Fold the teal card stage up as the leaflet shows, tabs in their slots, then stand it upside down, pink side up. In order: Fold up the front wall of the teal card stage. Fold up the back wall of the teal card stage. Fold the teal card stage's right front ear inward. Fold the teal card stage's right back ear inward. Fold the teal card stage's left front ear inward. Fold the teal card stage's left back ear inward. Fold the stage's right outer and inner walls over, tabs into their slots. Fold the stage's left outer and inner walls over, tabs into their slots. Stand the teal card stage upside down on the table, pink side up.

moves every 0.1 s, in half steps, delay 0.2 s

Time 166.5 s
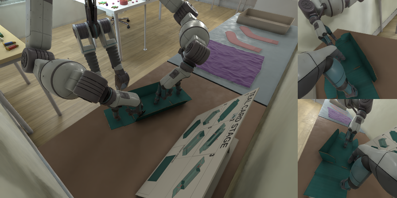C545 R482641363498600505595500532049t521510653i521605655m508554593e374609415 L527645398503600501586497551081t523509652i521369652m509446593e558588518

R475466490 L504508504e506490497
R474446498 L504494504t500498501e510484495
R485440509 L504486502t499501501
R495458509 L502488502t499504501i501499499
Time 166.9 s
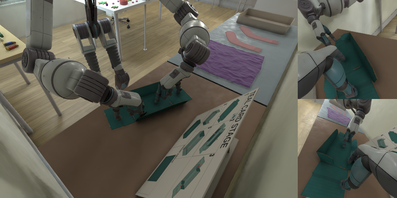C545 R481638362498600505595500532049t521510653i521606655m508554593e373608414 L527644399503600501586497551079t523508651i521371653m509446593e558587518

Li500494498
hold
R500504500
hold
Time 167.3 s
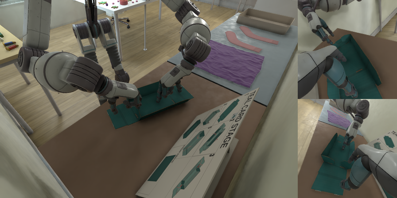C545 R479629363499600505595500532049t521510653i521606655m508554593e371606413 L528642399505600503586494551079t522512652i522379655m509446593e560585518

R500502502
R498502504
R498502504 L498504500
R498502502
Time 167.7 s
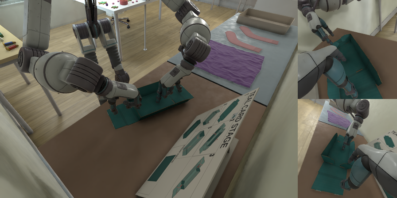C545 R479629363499600505595500532049t521510653i521606655m508554593e371606413 L528642399505600503586494551080t522512653i522377655m509446593e560585518

hold
hold
L500502502
hold
hold
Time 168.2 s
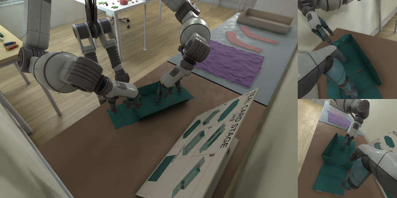C545 R479629364499600505595500532049t521510653i521606655m508554593e371606413 L528642399505600503586494551080t522512653i522377655m509446593e560585517

R514504541498504500500 L500482500t500496501i499501500
R527510576498506498500 L500460502t500493501i499504500
R525526576498506498500 L505444514500500502500t499490500i499507499
R514540545 L509446531500498502500t500490500i500506499
